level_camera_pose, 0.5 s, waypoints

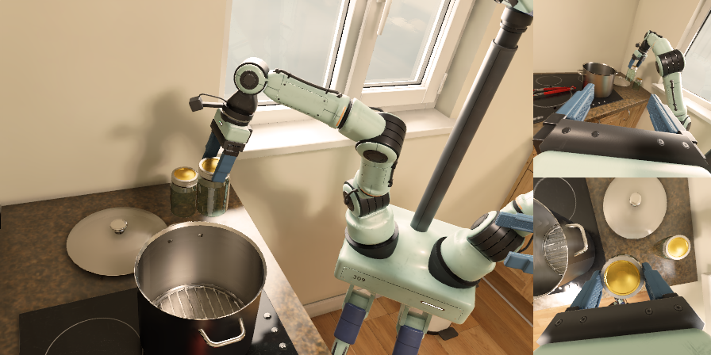R -41 565 833, -27 96 -10, -37 0 93, 69. L 499 482 586, -97 7 25, 25 -7 97, 94. Camera 811, 8 57 82, 99 -13 0
R490641458473596490463500593069 L625620396403507525525493597094

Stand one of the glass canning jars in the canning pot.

R499615430470593480444500583059
